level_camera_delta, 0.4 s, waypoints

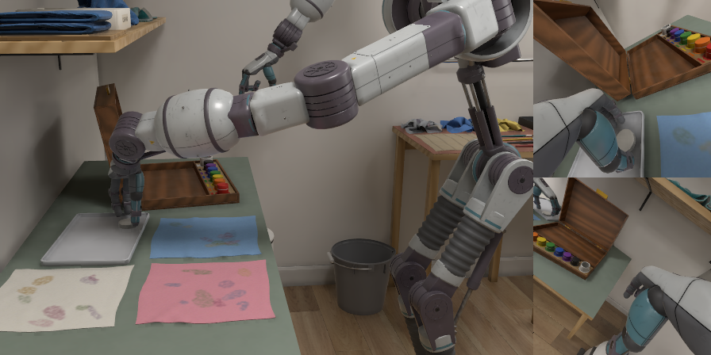R -34 343 2137, 1 100 0, -98 1 -19, 62, tips 21 2 153, 21 114 155, 8 55 93. L -344 514 1406, -1 100 -1, 52 0 -85, 61, tips 21 -17 153, 30 -99 155, 6 -99 154. Base. Camera 553, 0 29 96, 100 0 0

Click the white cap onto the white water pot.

R500500500500500500501t500499500i500501500m500500500 L500507499500500500496t500497500i500502500m500501500
